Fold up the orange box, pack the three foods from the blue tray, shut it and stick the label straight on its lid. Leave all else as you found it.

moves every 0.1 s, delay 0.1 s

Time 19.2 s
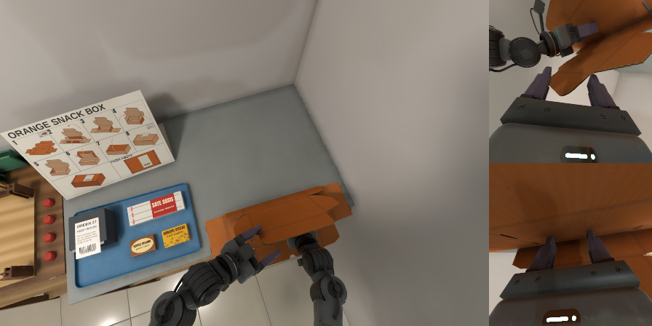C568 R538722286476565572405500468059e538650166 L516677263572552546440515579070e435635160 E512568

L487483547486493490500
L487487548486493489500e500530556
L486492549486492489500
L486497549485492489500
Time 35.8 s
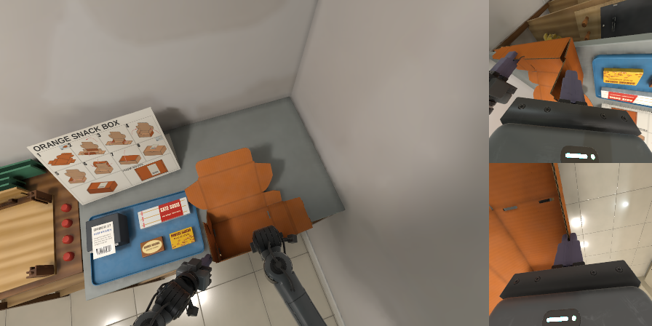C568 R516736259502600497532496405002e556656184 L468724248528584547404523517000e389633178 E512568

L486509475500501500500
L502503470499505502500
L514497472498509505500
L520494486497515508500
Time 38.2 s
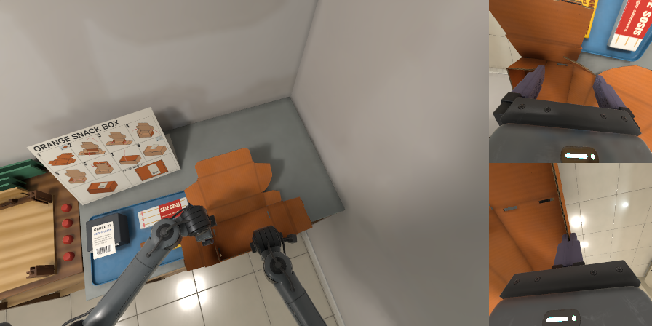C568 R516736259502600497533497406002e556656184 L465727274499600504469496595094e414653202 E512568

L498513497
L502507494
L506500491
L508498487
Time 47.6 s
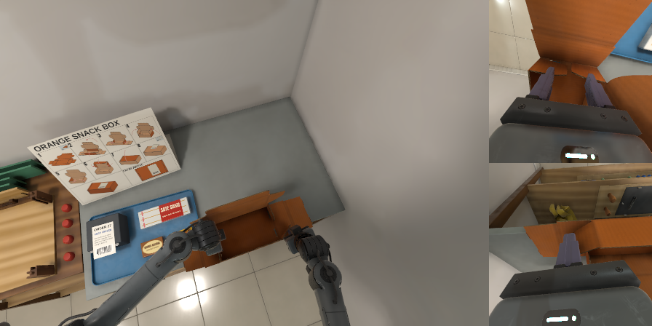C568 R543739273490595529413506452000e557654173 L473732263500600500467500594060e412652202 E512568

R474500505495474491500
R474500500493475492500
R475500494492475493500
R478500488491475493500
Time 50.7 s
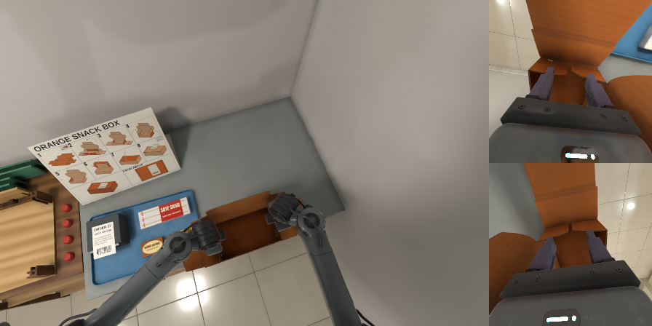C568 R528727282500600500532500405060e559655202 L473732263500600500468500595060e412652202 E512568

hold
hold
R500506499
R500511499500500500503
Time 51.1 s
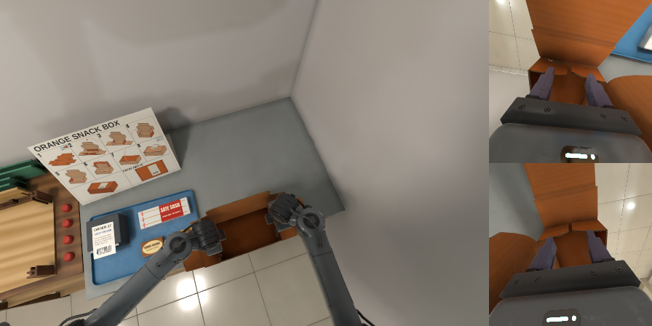C568 R528728281500600500532500405060e559655202 L473732263500600500468500595060e412652202 E512568

R500513499
R497512498500500501510
R493509497
R489509495500500500506 L499507497
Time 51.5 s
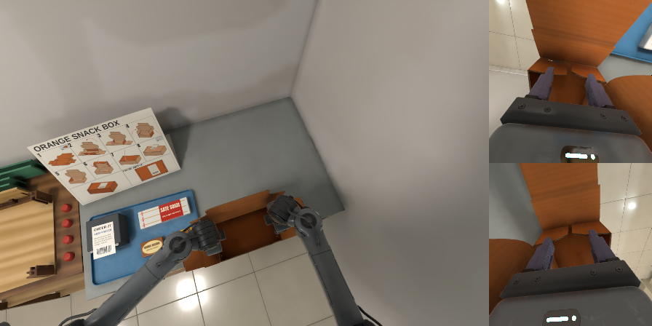C568 R527732281500600500532500405068e561655204 L473732263500600500467500595061e412652202 E512568

R488509494 L499496497
R490510494 L496484496499498500503
L486477492501488500500
L475480488503478500505
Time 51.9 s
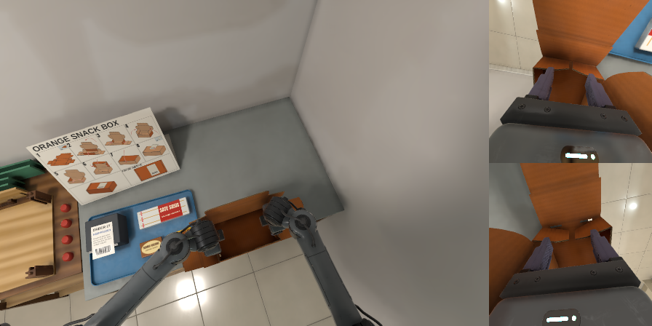C568 R524732281501600501532501405074e561655204 L472727262500600500464500593062e412652200 E512568

L469488485503473500500
L469494485503472499500
R496509495 L469496485503472500500
L469497485503473500503
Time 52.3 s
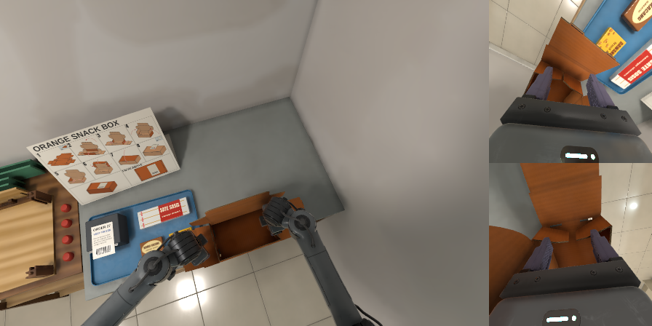C568 R524732281501600501532501405074e561655204 L459723256500600505429496571067e403645188 E512568

L470498487504473499500
L471499488503472499500
L472501490503473499500
L473502491504473498500
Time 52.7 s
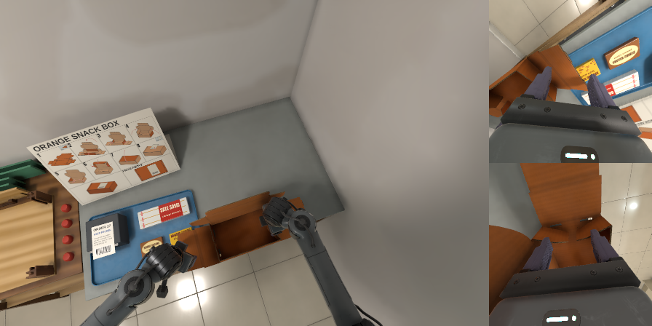C568 R524732281501600501532501405074e561655204 L447722250498600509406495534070e395637179 E512568

L473502492504473498500
L474503492504472498500
L473503493504473498500
L474506493503474498500
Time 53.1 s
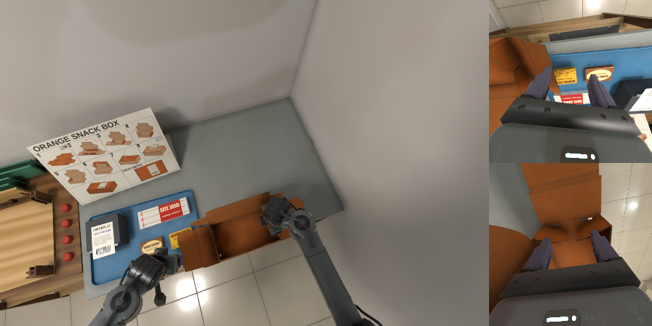C568 R524732281501600501532501405074e561655204 L435723247497599514400498492070e399631167 E512568

L482520495502482499500
L491533497502490500500
L500532501
L508523502500499500500
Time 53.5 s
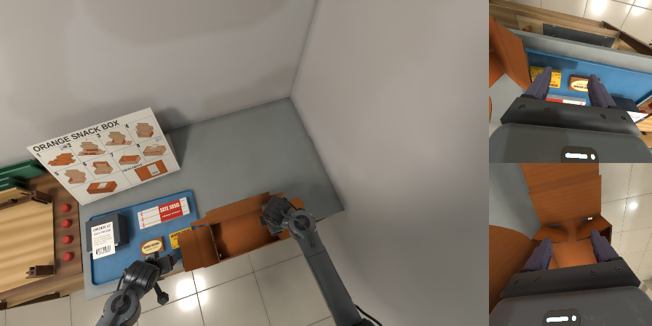C568 R524732281501600501532501405074e561655204 L429733245494598517405500468070e408631162 E512568

L515501504
L521479506
L524471508
L526472509
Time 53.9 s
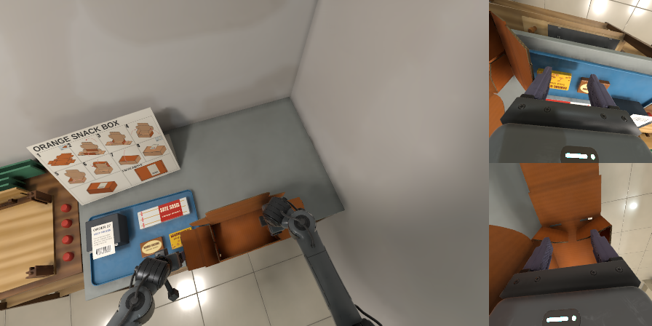C568 R524732281501600501532501405074e561655204 L437731248495598517405500468069e409635165 E512568

L529476510
L532481510
L535485511
L534490510
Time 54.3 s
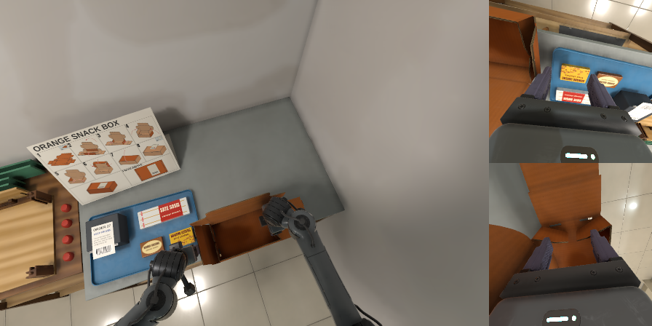C568 R524732281501600501532500405074e561655204 L452721253495598517405500468069e403640176 E512568

L532497510
L531502510
L529509509
L525515507
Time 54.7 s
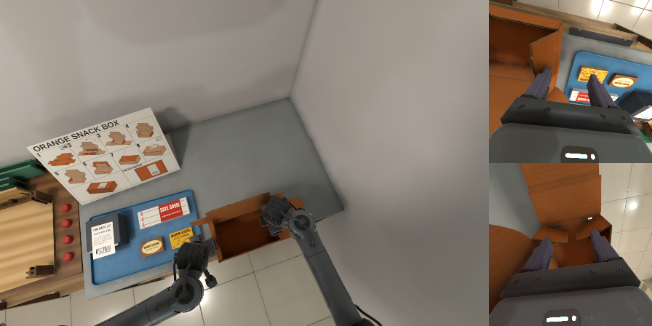C568 R524732281501600501532501405074e561655204 L466720258494598517405500468069e404649198 E512568

L520521506
L515526504
L509530501
L504532500500500499489
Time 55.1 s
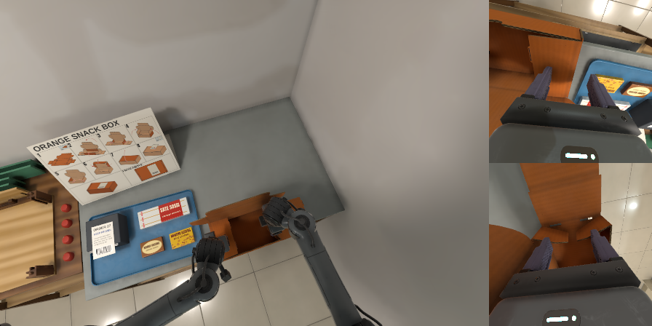C568 R524732281501600501532501405074e561655204 L474730261494598516405500468069e416652198 E512568

L499533498
L495531497500500500476
L493523496
L493514497500500500460
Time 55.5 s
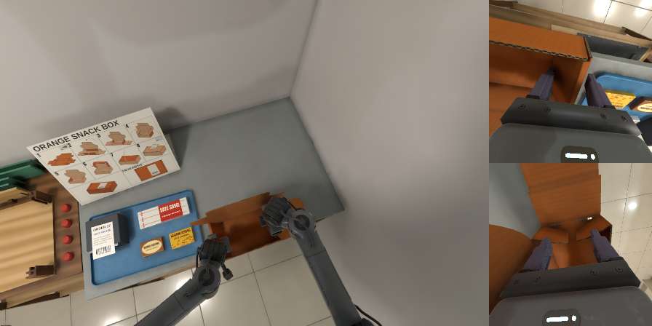C568 R524732280501600501532500405075e561655204 L474743261495599516405500468053e424652192 E512568

L495507498500500500460
L497503499500500501468
hold
hold
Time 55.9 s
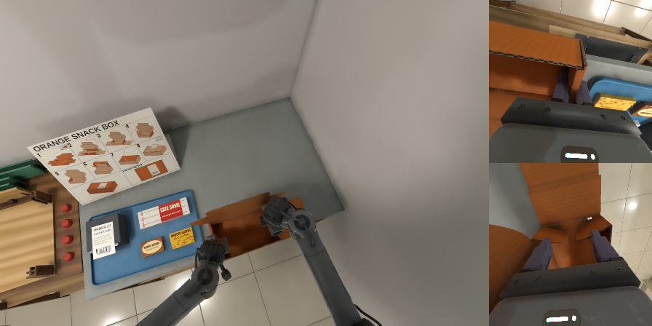C568 R524732280501600501532500405075e561655204 L473746260495599516405500468013e426652191 E512568

L500498500
L500496500
L500496500
hold
hold
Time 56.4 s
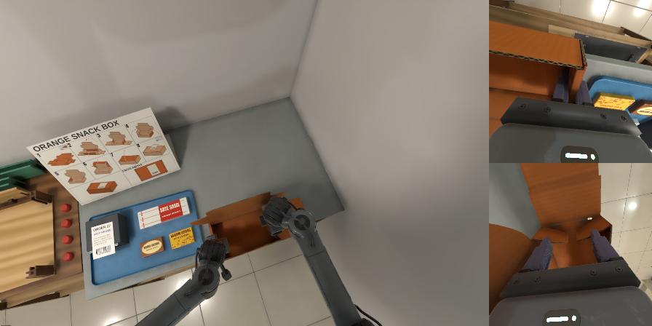C568 R524732281501600501532500405075e561655204 L473745260494599516405499468013e425652192 E512568

L499503500
L500508499
L500511499
L500515499
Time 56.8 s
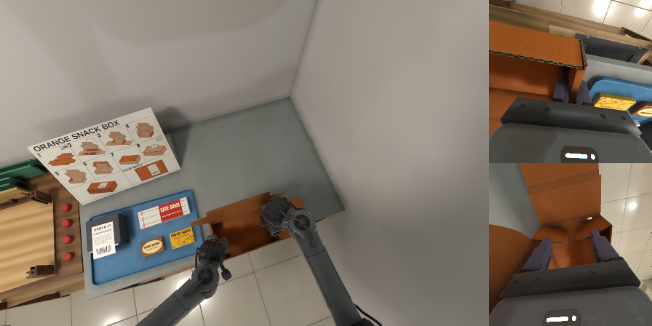C568 R524732281501600501532500405075e561655204 L473746260495599516405500468013e426652191 E512568

L500516499
R497507496499500501460
R497496496499500502460 L500512499
R499484495500501502460 L500507499
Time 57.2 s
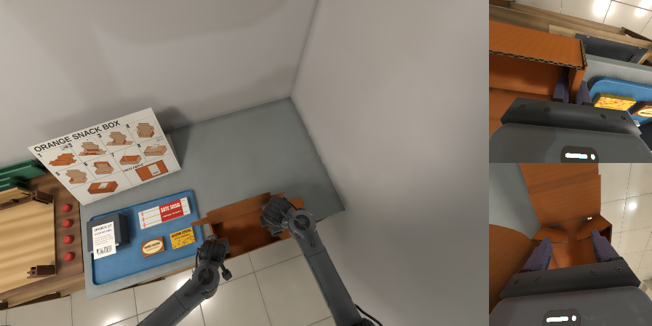C568 R524732280501600500532500405074e561655204 L473746260495599516405500468013e426652191 E512568

R509479495503509504460
R517481493506518506460e499502462 L500506499
R521489489508523507460
R522495489509525507465
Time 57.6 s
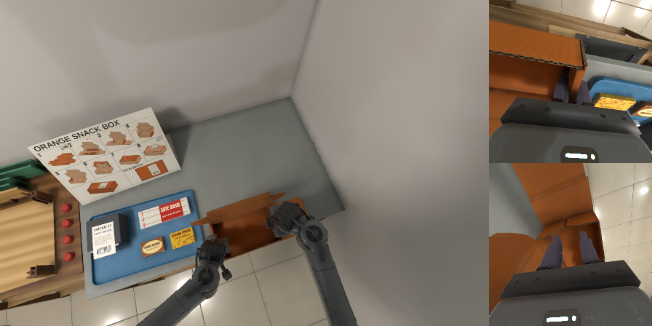C568 R528724277495600507513508401035e559656194 L473746260495599516405500468013e426652191 E512568

R524498490509525507500
R523499490509524508500
R523500490508524508500
R523501491508524509500
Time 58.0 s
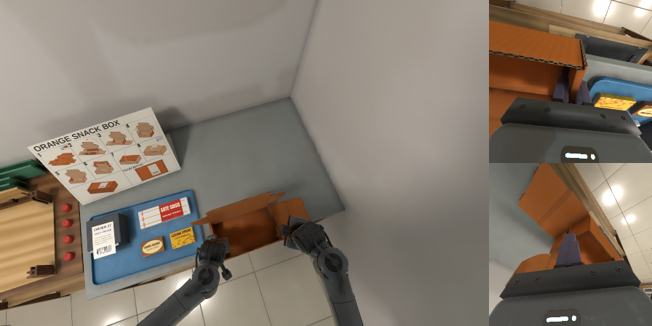C568 R538723273489597524474520406000e564654177 L473746260495599516405500468013e426652191 E512568

R521505492509523511500
R520509492509521513500
R520512494510520515500
R520514494510519516500
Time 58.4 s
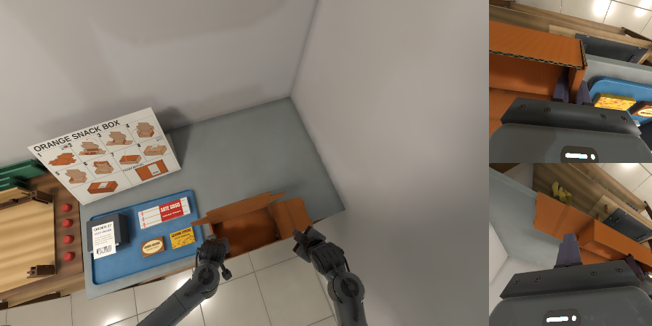C568 R547726269482590541440523423000e561651163 L473746260495599516405500468013e426652191 E512568

R519515494509519517500
R519515495509519517500
R520515495510518517500
R520517494510518516500
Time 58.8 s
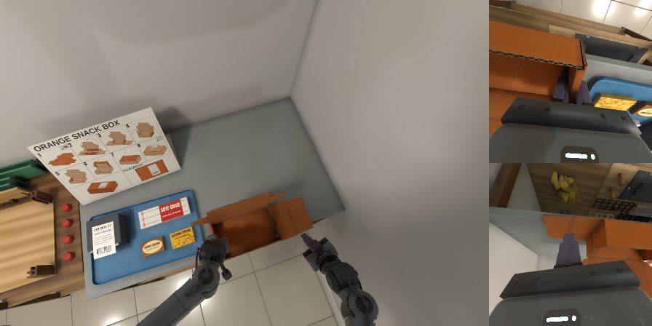C568 R555733267475577559416513448000e555649158 L473746260495599516405500468013e426652191 E512568

R517526496508515514500
R512536499506511510500
R506540502503506505500e504510528
R501537504
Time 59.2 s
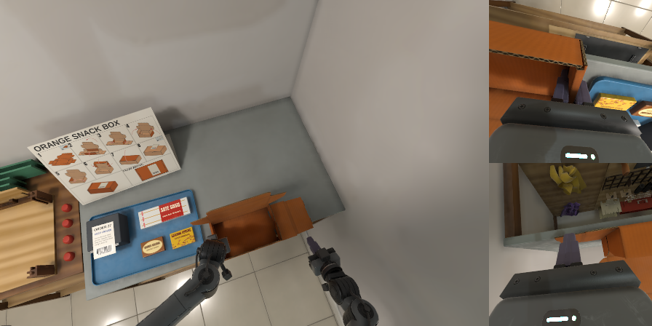C568 R562746266475565572406500467000e555651163 L473746260495599516405500468013e426652191 E512568

R497523512
R495509517
R495498519
R497490516499500500500
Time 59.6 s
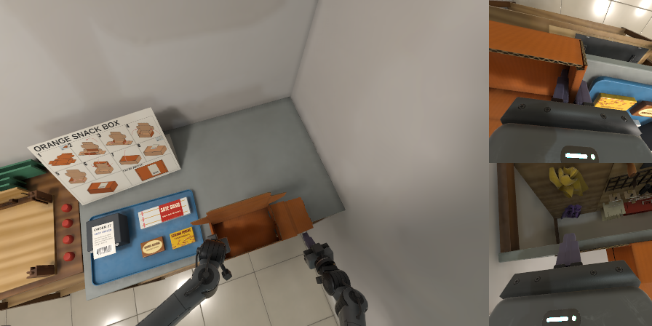C568 R560754272475564573405500468000e557654174 L473746260495599516405500468013e426652191 E512568

R500479511496498500500
R501471505493496500500
R500467502491494501500
R497467500489493501500
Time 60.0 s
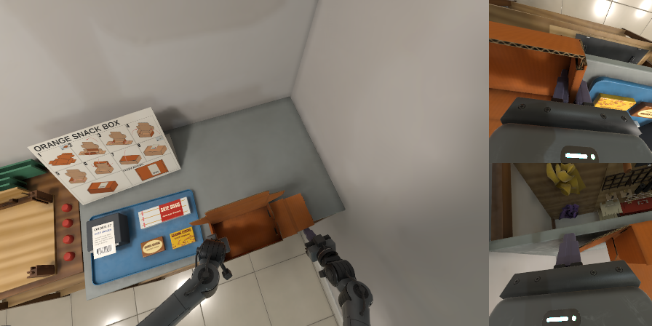C568 R559744276472569566407497464000e556654172 L473746261495599516406501467013e427652191 E512568

R492467500489493501500
R486468498490493501500e501500500
R482471495490494501500
R478475494491494501500
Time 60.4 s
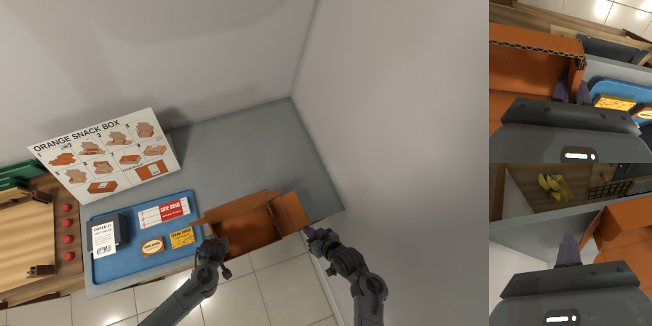C568 R554730275465579551411489455000e558653170 L473746261496599516406502466013e427652190 E512568

R473479495491494502500
R469482496491495502500
R467485497492495501500
R468489499493495500500
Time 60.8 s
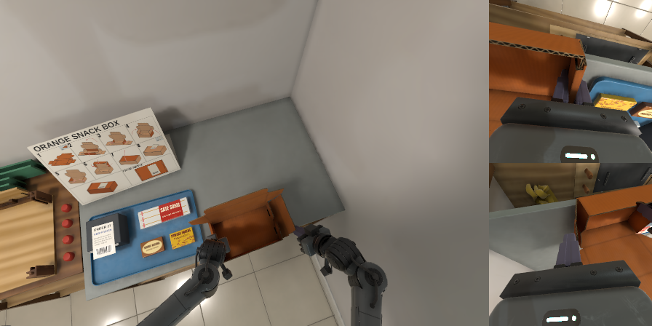C568 R542721272461584536415482451000e556654172 L473746261495599516406501466013e426652191 E512568

R476494507493499496500
R486499514493504492500
R490501516493506490500
R492501514494506490500
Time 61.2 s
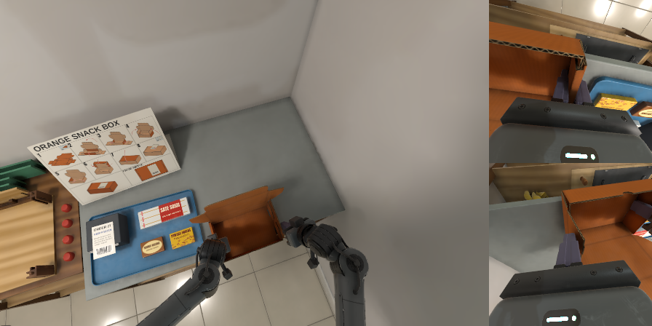C568 R533719276468591528413484454000e552655177 L474746261495599516406501467013e427652191 E512568

R496500508496503494500
hold
hold
R499501499
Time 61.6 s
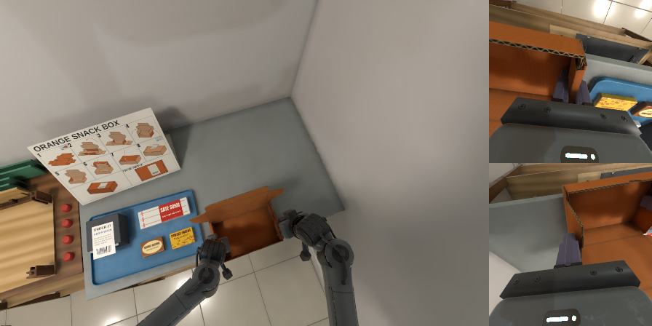C568 R532719280476594524410488458000e554655181 L474746261495599516406500467013e427652191 E512568

hold
hold
R500502500498503495540
R500503501495506491540
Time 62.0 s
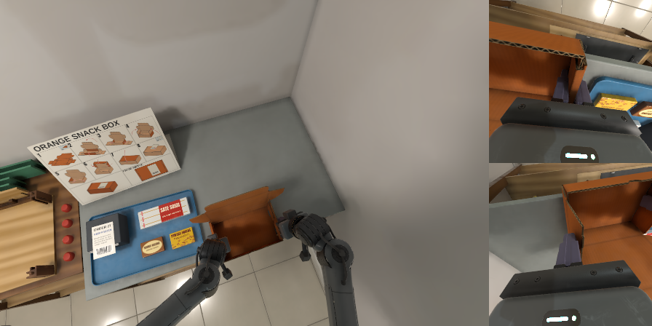C568 R532719280478594524410489459000e554655181 L474746261495599516406500467013e427652191 E512568

R499504500493506490540
R498505499494506490540
R494512498496504494540
R489521496499501498540
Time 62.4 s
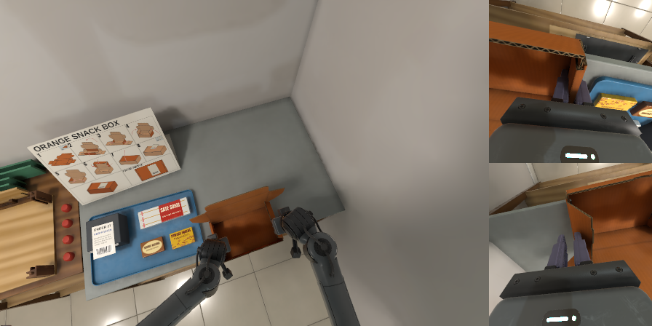C568 R531721280494598517405500467025e562656186 L474746261495599516406500467013e427652191 E512568

R489526495500500500538
R491526496500500501523
R494527497500500501500
R496528498500500500487
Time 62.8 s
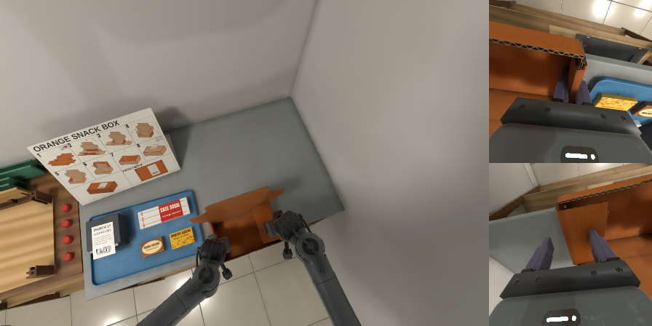C568 R527732279495599516405500468070e566655190 L474746261495599516405500467013e426652191 E512568

R501528499500500500500
R504526500500500500484
R504520500
R503512501
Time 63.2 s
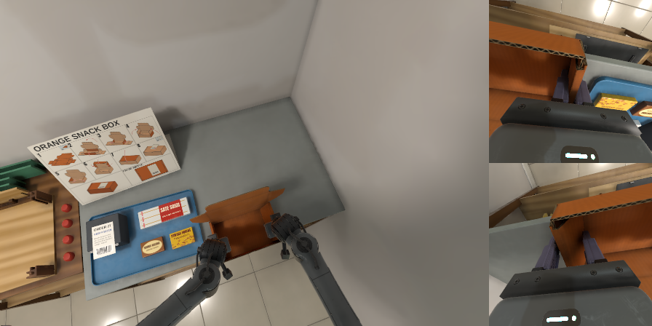C568 R528744279495599516405500468046e566655194 L474746261495599516405500467013e427652192 E512568

R502505500
hold
hold
R501500500500500500460
R501500500500500500460
